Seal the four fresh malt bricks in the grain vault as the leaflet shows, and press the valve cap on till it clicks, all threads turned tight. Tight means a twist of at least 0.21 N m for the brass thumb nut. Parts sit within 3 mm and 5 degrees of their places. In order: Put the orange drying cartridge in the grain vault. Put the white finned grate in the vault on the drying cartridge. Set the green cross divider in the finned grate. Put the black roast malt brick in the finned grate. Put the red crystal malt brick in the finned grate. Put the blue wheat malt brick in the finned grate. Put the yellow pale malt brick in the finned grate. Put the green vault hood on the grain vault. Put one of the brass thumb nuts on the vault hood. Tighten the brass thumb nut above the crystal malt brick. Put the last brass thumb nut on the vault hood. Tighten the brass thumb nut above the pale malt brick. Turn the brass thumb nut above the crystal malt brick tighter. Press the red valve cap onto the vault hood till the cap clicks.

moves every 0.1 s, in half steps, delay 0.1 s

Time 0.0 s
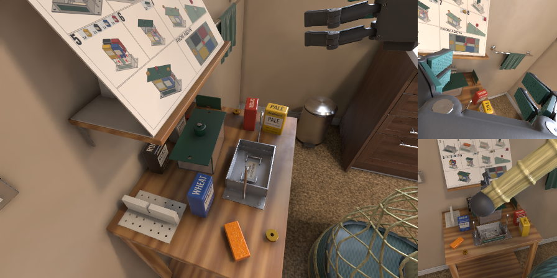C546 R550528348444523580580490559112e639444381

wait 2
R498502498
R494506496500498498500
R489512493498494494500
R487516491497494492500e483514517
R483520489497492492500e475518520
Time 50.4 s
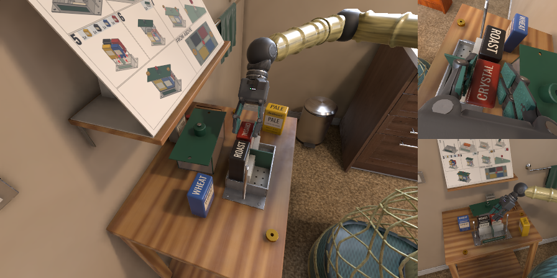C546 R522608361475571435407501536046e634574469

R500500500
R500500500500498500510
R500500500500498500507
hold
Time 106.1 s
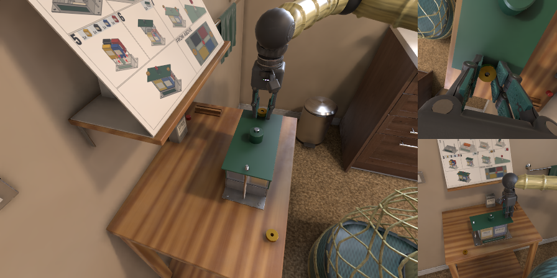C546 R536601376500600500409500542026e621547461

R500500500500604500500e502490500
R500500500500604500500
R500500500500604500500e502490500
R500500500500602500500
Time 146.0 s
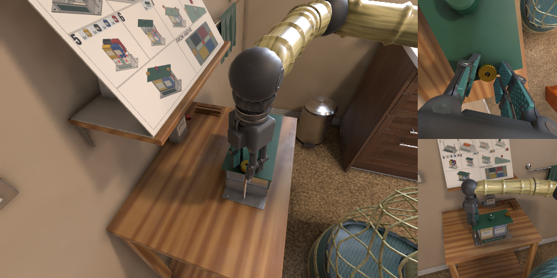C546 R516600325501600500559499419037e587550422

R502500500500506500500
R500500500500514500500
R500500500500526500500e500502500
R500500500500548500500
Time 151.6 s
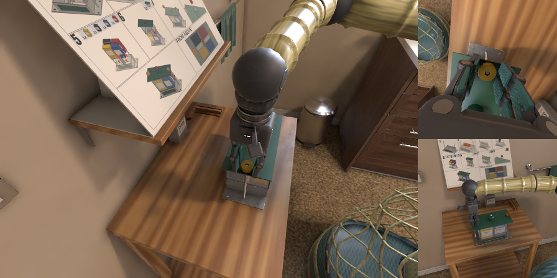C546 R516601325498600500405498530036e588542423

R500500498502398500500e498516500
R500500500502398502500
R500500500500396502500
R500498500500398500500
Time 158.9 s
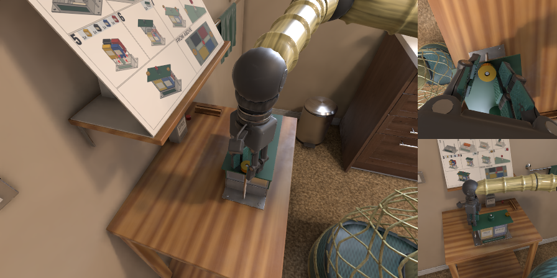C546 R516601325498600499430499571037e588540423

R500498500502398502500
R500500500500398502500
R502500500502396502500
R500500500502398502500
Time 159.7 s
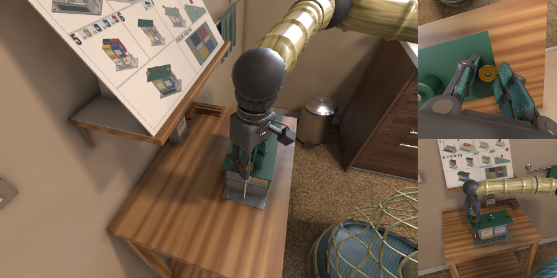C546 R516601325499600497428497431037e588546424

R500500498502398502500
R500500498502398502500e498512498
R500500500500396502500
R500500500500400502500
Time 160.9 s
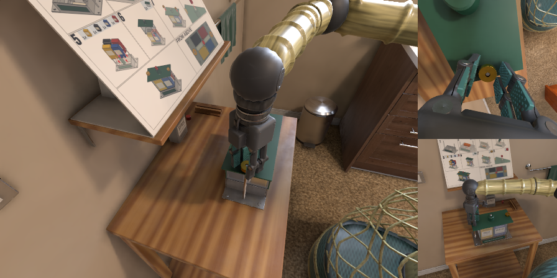C546 R516601325500600498559499419037e587549423

hold
hold
R500500500500502500463
R500500500500506500500
R500500500500514500500
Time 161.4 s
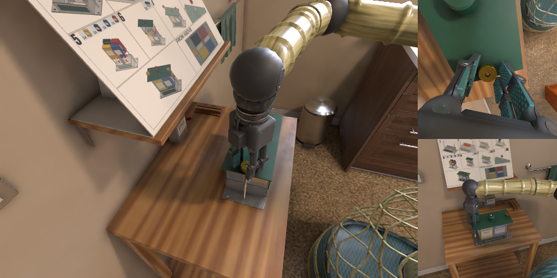C546 R516601325500600498558499419036e587549423

R500500500500526500500
R500500500500548498500
R500500500500570498500
R500500500500588498500e502494502
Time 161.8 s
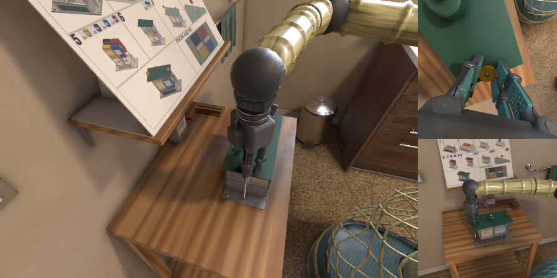C546 R516601325500600498540499408026e587549423

R498500500500598498500
R498500500498602496500
R498500502498602496500e500494500
R500500502500604498500
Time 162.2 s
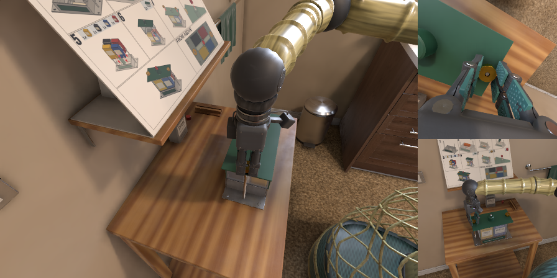C546 R516601325500600498471499404026e587546423

R500500502500604498500
R500500502500602498500e502494502
R500500502500602498500
R500500502500604496500
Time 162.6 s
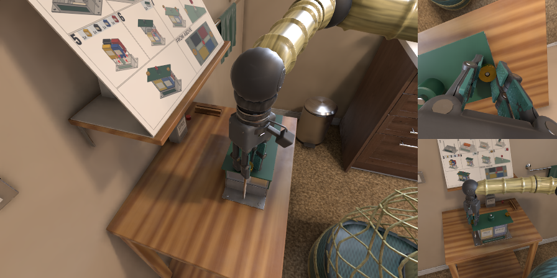C546 R516601325499600498412499452026e588544423

R500500502500604496500
R500500502500602496500e500486496
R500500502500602496500
R500500502500604496500e500488496
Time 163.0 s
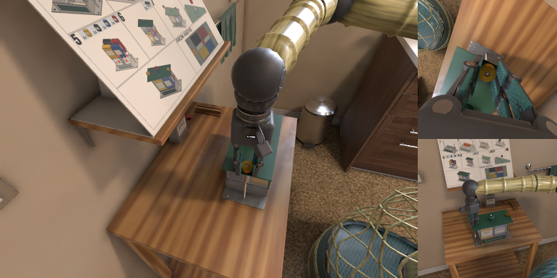C546 R516601325499600498404499528026e588541423

R500500502500604494500
R500500502500604494500
R502500502500600496500e502488500
R502500502500586498500
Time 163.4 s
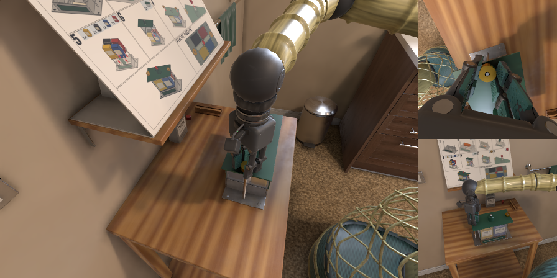C546 R516601325500600499452501588026e588538422

R502500500500572496500
R502500500500558496500
R502500500500546498500
R502500500500534498500
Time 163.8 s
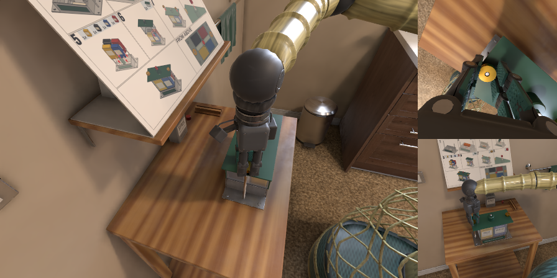C546 R516601325500600499505501600026e588535422

R502500500500524498500
R500500500500514500500
hold
hold
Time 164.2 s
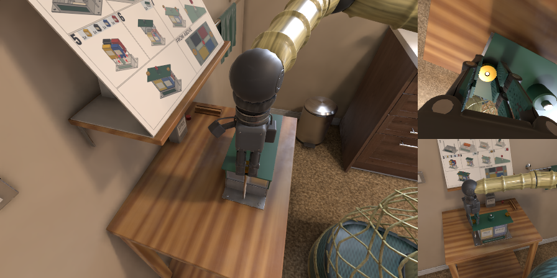C546 R516601325500600499522501598027e589534421

R500500500500504500518
hold
hold
hold
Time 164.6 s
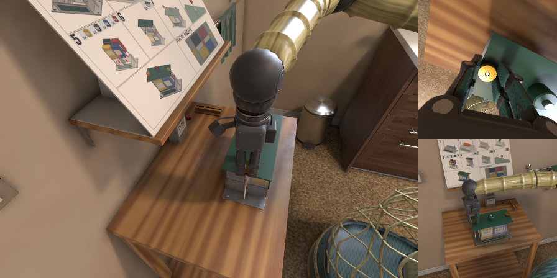C546 R516601325500600499523501597039e589534421

hold
hold
R500480500
R502460502
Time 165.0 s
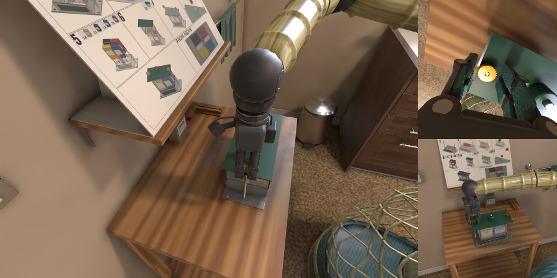C546 R516601325500600499524501597045e589534421

R505444510
R509442521498496500500e515480517
R519450549500488500500e531486542
R529462576500484500500
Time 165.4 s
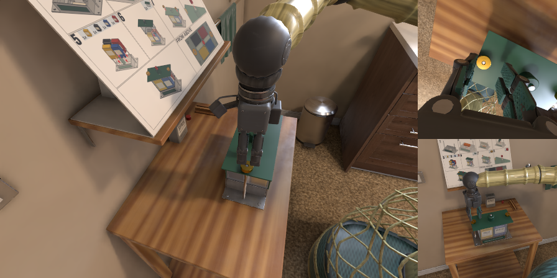C546 R517591327500600499523501597045e591529423

R534474594500480500500
R539486602500478500500
R539496602500476500500e563512580
R539504602502476500500e565518578
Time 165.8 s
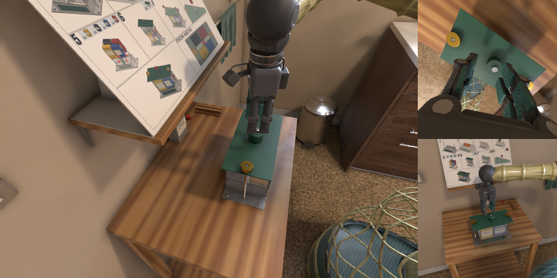C546 R526584349499600498507502600045e603527439

R537514602502478500500e567520574
R534522598500478500500e567522568
R529534578500482500500e554526553
R522544557502488500500e537532538
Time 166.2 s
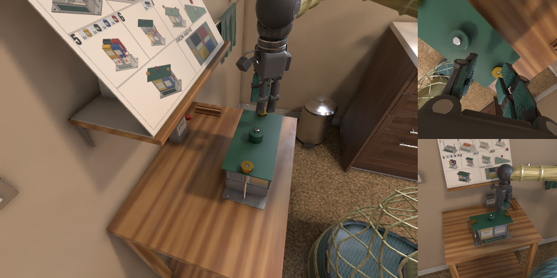C546 R533587368499600498491501600045e617531455

R512550529502494498500e517530521
R503548510
R500542502
R500530500
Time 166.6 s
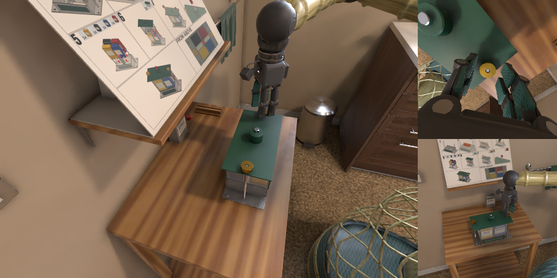C546 R536598376500600499486501599045e623538461

R500516500
hold
hold
hold
R500500498500500500460
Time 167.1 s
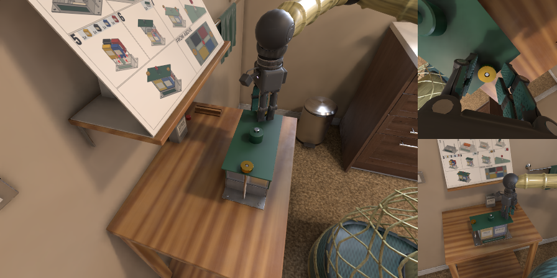C546 R536602376500600499486501599045e622539461

R500500498500500500460
R500500500500502500460
R500498500500506500500
R500498500500512500500
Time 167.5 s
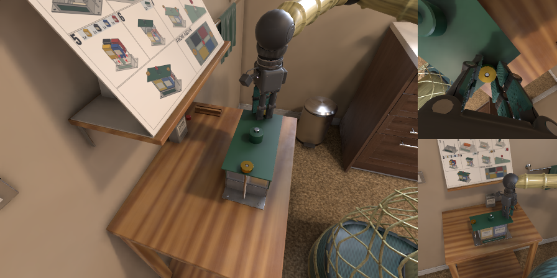C546 R536602376500600499486501599026e622539461

R500498498500520500500
R500498498500530500500
R500498498500540500500
R500498498500544500500e502500502
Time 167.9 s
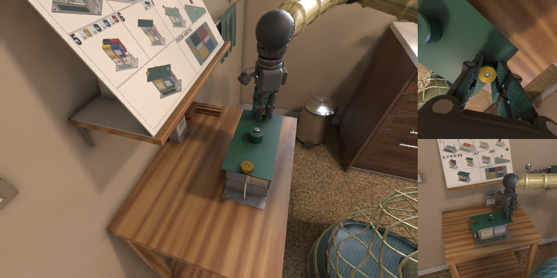C546 R536602376500600499501501600026e622538461

R500498498500544500500
R500498498500544498500
R500498498498546498500
R500498498498546500500
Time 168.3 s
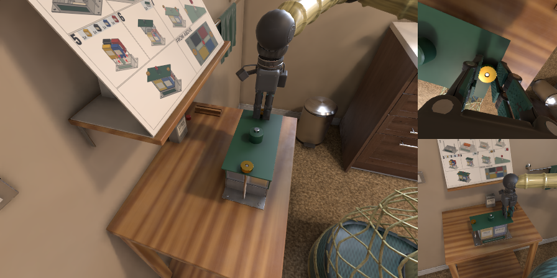C546 R536602376499600499533501594026e622537460

R500498498500544500500
R500498498500544498500
R500498498498544498500e500500500
R500498498500534500500
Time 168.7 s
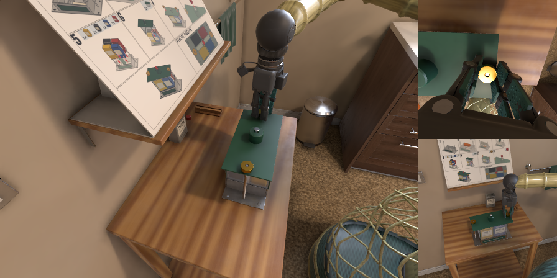C546 R536602377499600499562501579026e623535460

R500498498500522500500
R500498498500514500500
hold
hold
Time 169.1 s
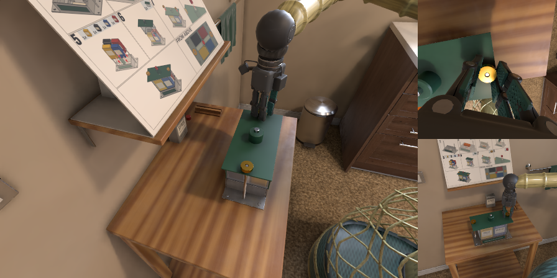C546 R536602376499600500574501567026e623535460

R500498498498502500519
hold
hold
hold
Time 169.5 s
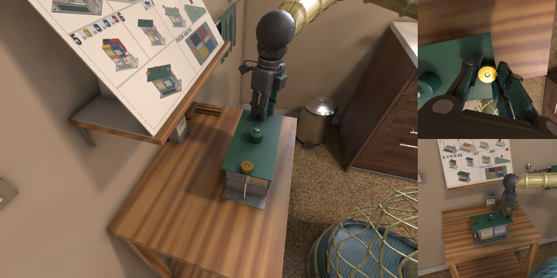C546 R536602376499600499575501566029e623535460

hold
hold
R500480498
R498460498
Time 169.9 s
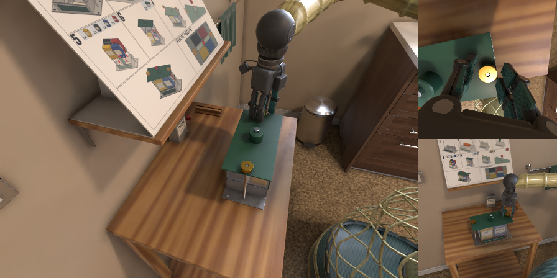C546 R536602376499600499575501566045e623535460

R492450505504500504500
R485458511509498511500
R471476522517494519500e506476498
R462496533524490526500e504484498
